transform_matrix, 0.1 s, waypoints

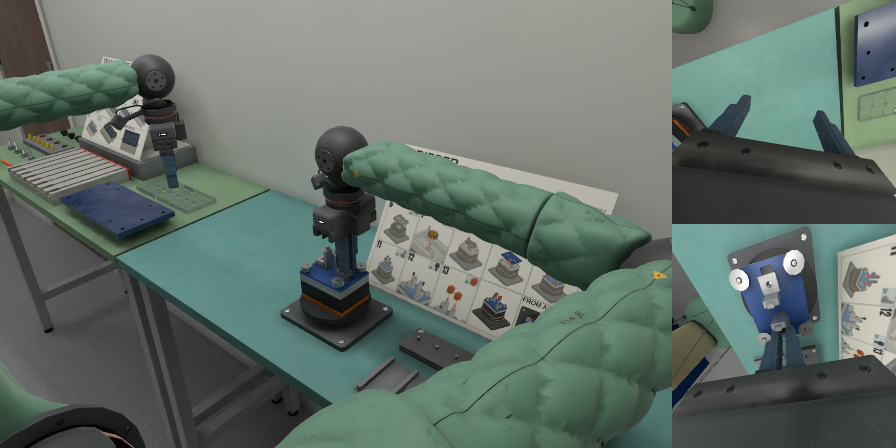R 726 5 980, -1 0 -100, 96 -29 -1, 7. L 784 459 1064, 0 0 -100, 71 71 0, 88. Camera 6 -389 1487, 77 44 -46, 47 -88 -5
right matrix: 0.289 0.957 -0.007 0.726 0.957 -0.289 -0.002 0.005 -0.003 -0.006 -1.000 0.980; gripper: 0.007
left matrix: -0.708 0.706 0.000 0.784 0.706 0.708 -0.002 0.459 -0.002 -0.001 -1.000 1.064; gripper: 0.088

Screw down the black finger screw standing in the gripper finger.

right matrix: 0.726 0.687 0.001 0.723 0.687 -0.726 -0.009 0.007 -0.006 0.007 -1.000 0.981; gripper: 0.017
left matrix: -0.700 0.714 -0.001 0.785 0.714 0.700 -0.001 0.459 -0.001 -0.002 -1.000 1.064
